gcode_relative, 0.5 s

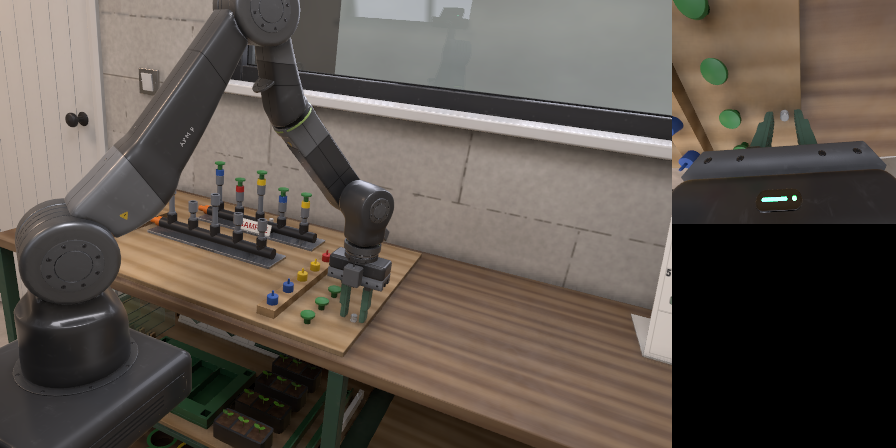R 431 -302 32, 0 0 -100, 0 -100 0, 29. Base. Camera -348 -562 508, 87 36 -34, 41 -91 10

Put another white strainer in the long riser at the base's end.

G91 G1 X-0.3 Y0.2 Z0.8 A0.0 B0.0 C0.0 S8.8
